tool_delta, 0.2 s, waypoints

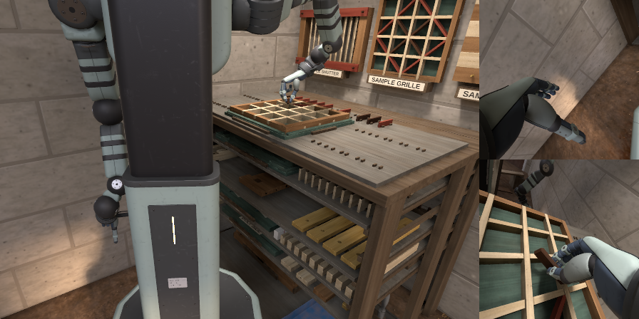R 192 244 1148, -8 98 -20, -99 -5 13, 3, tips 12 31 104, 20 46 105, 5 46 106, -8 36 47. L -426 660 859, -4 100 6, 50 7 -86, 81, tips 13 10 103, 18 -89 104, 3 -89 105, -11 -90 102. Base. Camera 1150, 1 40 92, 100 -3 0

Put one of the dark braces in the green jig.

R500497503500496498497t502520492i497489496m500489495r500500500 L500500500 B500500500
